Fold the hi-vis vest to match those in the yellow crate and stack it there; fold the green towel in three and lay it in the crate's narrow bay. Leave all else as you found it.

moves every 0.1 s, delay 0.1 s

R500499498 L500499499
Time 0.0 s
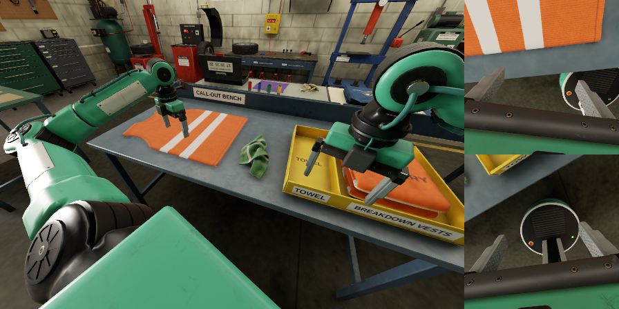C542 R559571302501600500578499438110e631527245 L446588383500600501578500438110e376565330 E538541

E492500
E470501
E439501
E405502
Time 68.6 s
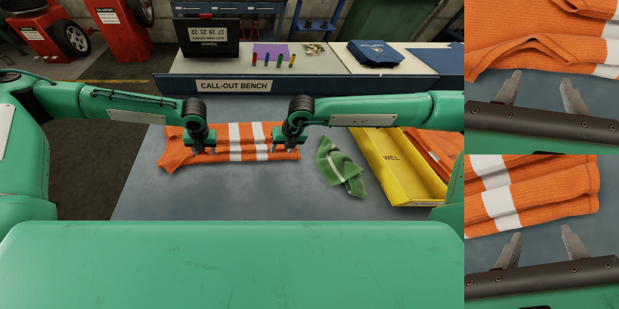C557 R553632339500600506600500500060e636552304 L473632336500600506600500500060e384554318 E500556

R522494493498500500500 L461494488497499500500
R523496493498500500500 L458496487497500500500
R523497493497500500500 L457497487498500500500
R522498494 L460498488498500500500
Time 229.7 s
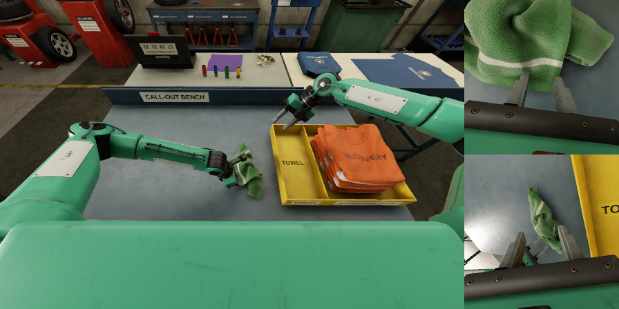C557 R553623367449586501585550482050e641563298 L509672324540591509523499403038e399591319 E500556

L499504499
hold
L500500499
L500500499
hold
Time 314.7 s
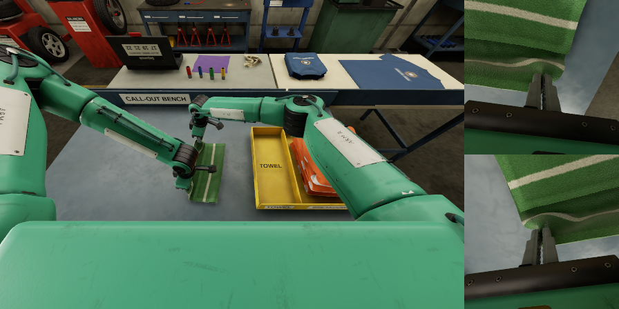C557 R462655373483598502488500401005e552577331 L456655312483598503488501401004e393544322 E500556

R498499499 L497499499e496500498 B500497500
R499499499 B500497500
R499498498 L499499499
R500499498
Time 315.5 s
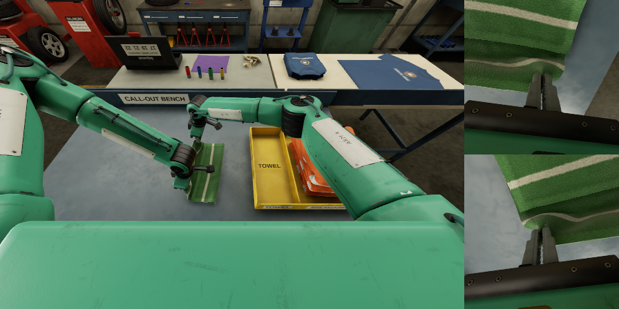C557 R460656373483598502488500401005e550578331 L454655312482598503488501401004e392544321 E500556

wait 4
R503498499500500502500 L503499498500500502500e505504503
R505498499501500505500 L505499498501500505500e510510506
R508500499501500508500 L508500498501500508500e515517509
R510501499501500511500 L510501497501500511500e520521512
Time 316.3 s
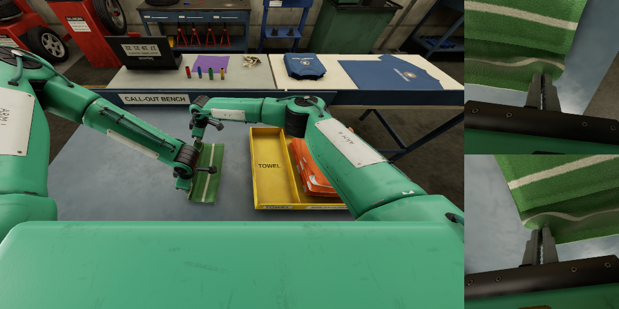C557 R462656373478598503488501401005e553578331 L455656312478597503488501401004e394545323 E500556

R511501500501500513500 L512501497502500512500e526524513
R511501499502500514500 L512502497502500513500
R511502499502500514500 L512502497502499514500
R512502499502500514500 L512503497501499515500
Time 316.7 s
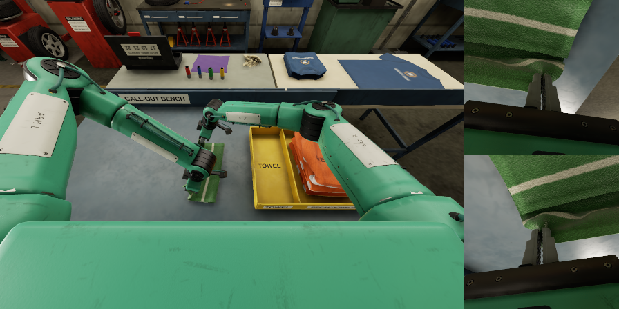C557 R465656372461592505488500401005e566582331 L459656311461592505488500401004e405554328 E500556

R512504499502500514500 L511504497501500515500
R511504499502500515500 L511505497502500514500
R510506498501500515500 L511505498502500514500
R510506498501500514500 L510506497502500514500
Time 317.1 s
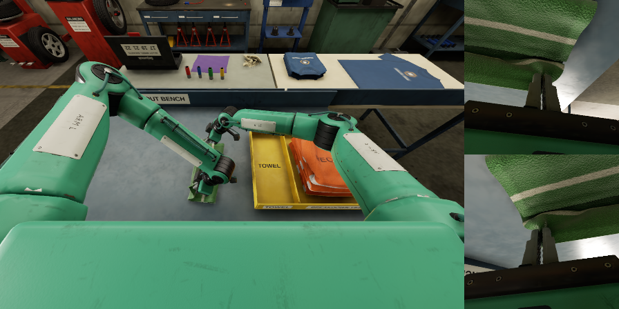C557 R470658372443582507488500401005e579590327 L464658311442582507489500401004e423558333 E500556

R510506498502500514500 L510506497502500514500
R509505498502500513500 L509505498502500513500
R506503499501500508500 L505503498501500508500
R501500499501500503500
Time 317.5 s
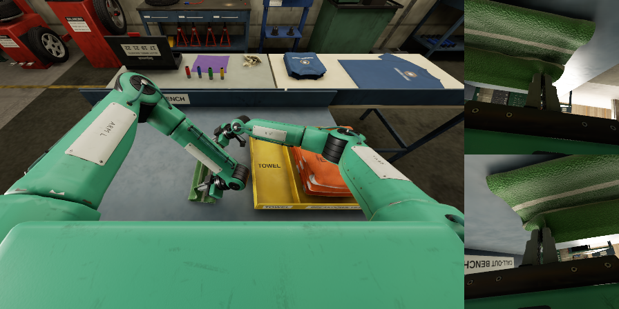C557 R473661372428569508489500401005e589600321 L467661310428569509488500401004e439565334 E500556

L499500499
hold
hold
R502500499500501502500 L501500499500500502500
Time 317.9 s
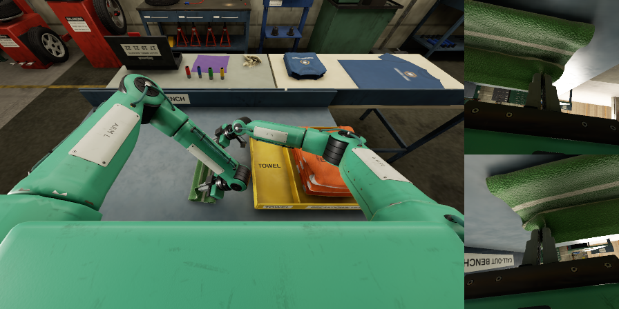C557 R473661372427568508489500401005e590601320 L468661310427568509488500401004e442566334 E500556

R503502499500501505500 L502501499500500504500
R504503499501500508500 L503503499501500507500
R504504499501500509500 L504503499501499509500
R504505499501501510500 L505504498501499510500
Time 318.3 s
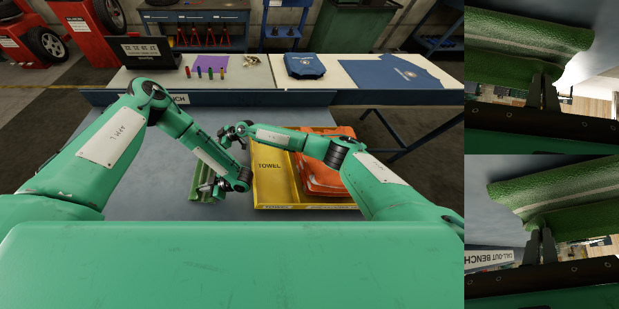C557 R474662372422562509489500401005e592605317 L468662310422562509488500401004e445568333 E500556

R504505499501501510500 L505504498501500510500
R503503499501500508500 L503503499501500508500
R502502499501500506500 L502502499501500506500
Le509502498
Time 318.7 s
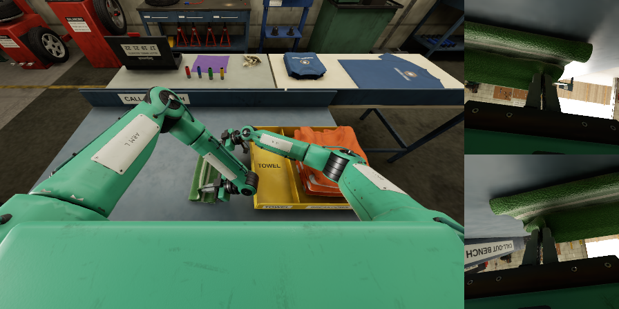C557 R476664371415552509489499401005e593614310 L470664310415552509489500401004e453573332 E500556

hold
R499498499
L500500499
R500499499501500500531 L500500499500500500532
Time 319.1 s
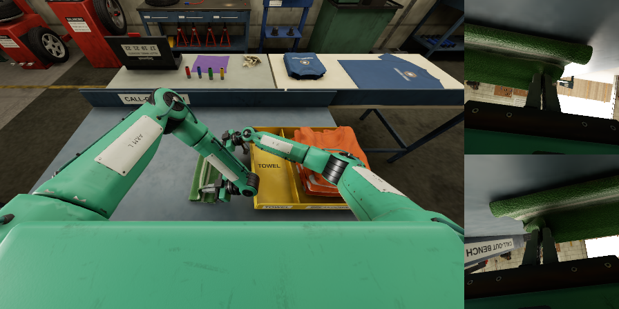C557 R476665371414550510489499401005e593616309 L470665310414550510489500401004e455574331 E500556

hold
hold
hold
hold
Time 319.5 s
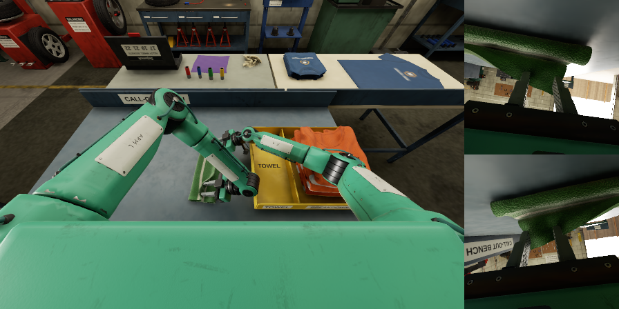C557 R476665371414550510489500401036e594616309 L470665310414550510489500401036e455574331 E500556

R499499499
R500499499 L500499499
R504498498 L504499499500500499500
R509497497500500498500 L509498498500500497500
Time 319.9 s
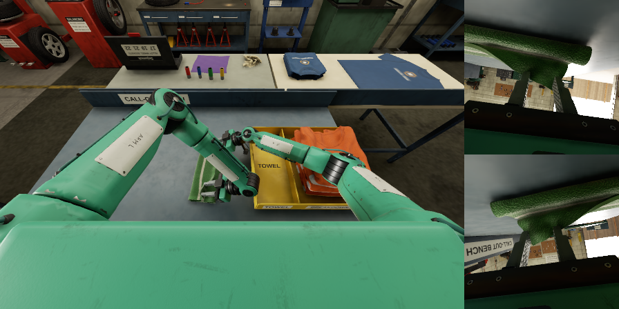C557 R476665371414550510489500401036e594616309 L471665310414550510489500401036e455574331 E500556

R513496497499500496500 L513497497500500495500
R514494497499500493500 L514496497500500493500
R513492497499500490500 L513494497499500490500
R512490497499500487500 L511491498498500487500
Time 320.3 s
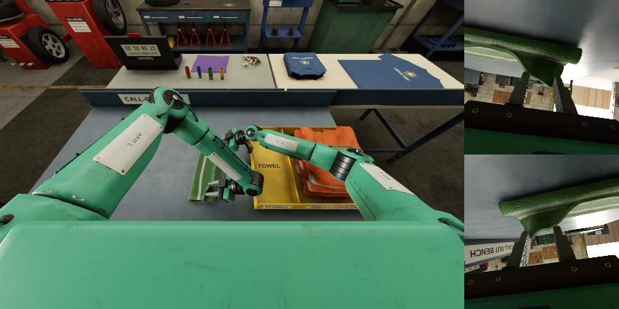C557 R482663370418557510488500401036e598612310 L476664309419557509489500401036e456573331 E500556

R510489497498500485500 L510490498498500485500
R509489497498500484500 L508489498498500485500
R507488498498500484500 L506488498499500485500
R504488498498499485464 L504488498499500485464
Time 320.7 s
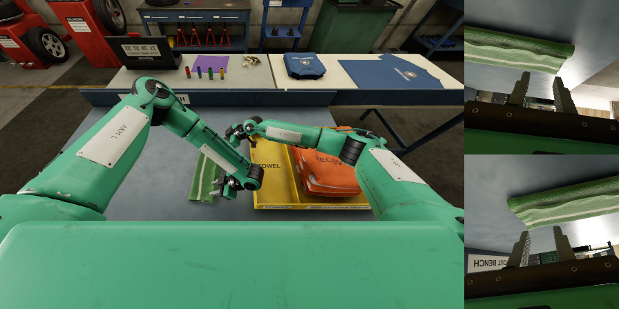C557 R487659370432573508488500401036e601599317 L481659309432573507489500401036e448567333 E500556

R501489498498499485500 L501489499498500485500
R499489498498500484500 L499490499498500485500e466486501
R497489499499500484500e477474517 L497490500498500485500e465486498
R495489499499500485500e474475516 L496490499498500485500
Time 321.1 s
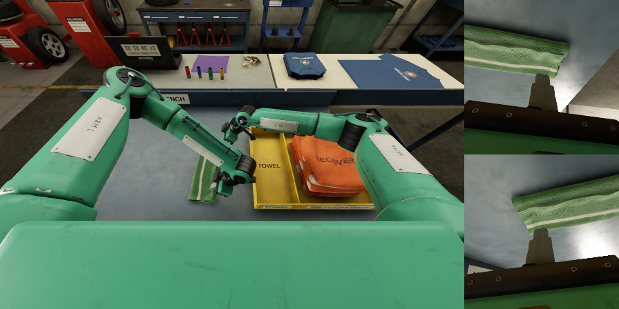C557 R488655370450586506488500401000e596587324 L482655309450587506489500401000e436561334 E500556

R493489499498500485500 L493490500498500485500
R492490499498500485500 L491490500499500485500
R491490500498500486500 L490491500499500486500
R491492500499500488500 L490493500498500488500
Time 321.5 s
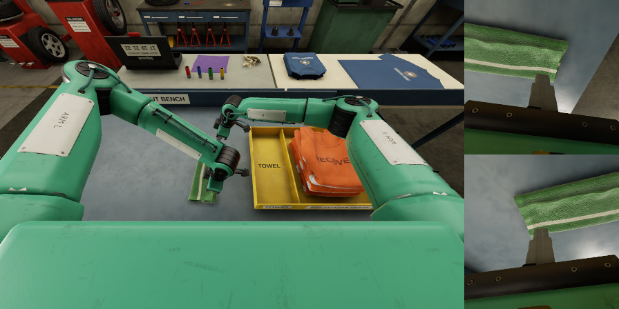C557 R485651370470595504488500401000e585577329 L479651309471595504489500401000e419557332 E500556

R492493500499500490500 L492494500499500491500
R494495499499500493500 L494495499499500493500
R497496499500500496500 L497497499
L500498499500500499500
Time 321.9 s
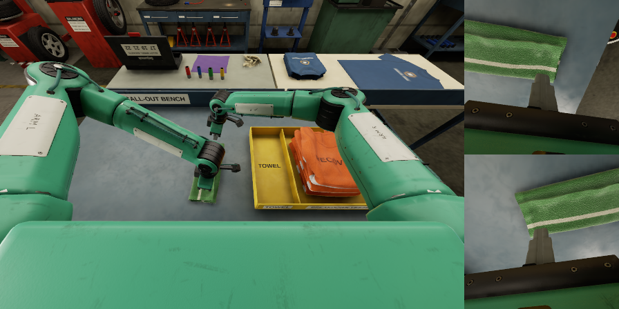C557 R482648370482598503488500401000e575573332 L476649309483599502489500401000e405555328 E500556

hold
hold
hold
L500500499
hold
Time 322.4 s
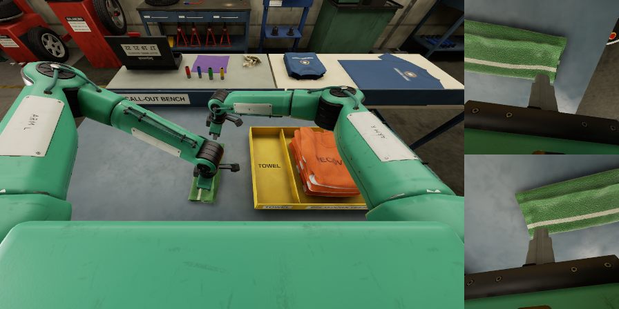C557 R482648370483598503488501401000e574572332 L476648309483599502489500401000e404555328 E500556

L501500499
hold
L501500499
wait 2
R500500499499503500540 L500500499500497500540
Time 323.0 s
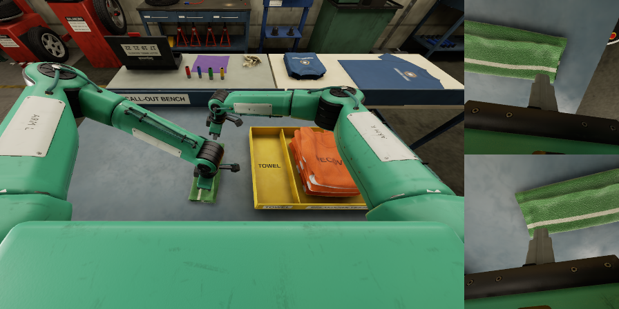C557 R482648370483598503488501401000e574572332 L476649309483599502489500401000e404556328 E500556

R500501500499506500540 L499500499501493499540
R499502500498510499540 L498501498501489498540
R498502501498513498535 L497502497502487498527
R497503501497515498500 L497503497502484498500
